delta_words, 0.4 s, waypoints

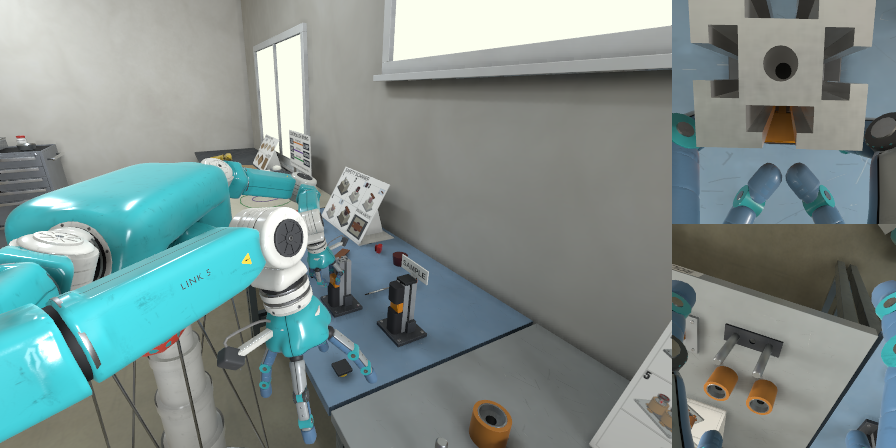R -26 361 337, 24 97 -5, 8 3 100, 126, tips 0 -73 123, 72 0 123, 0 72 123, -72 0 123. L -27 550 897, 22 97 12, 93 -17 -32, 29, tips 0 31 122, 33 0 123, 0 -12 116, -11 0 116. Base. Camera 1450, 0 37 93, 100 0 0

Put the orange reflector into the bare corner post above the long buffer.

R right 1 L right 1 tipleft 1 open 10t500506500i505500500m500494501r494500501 B500500500
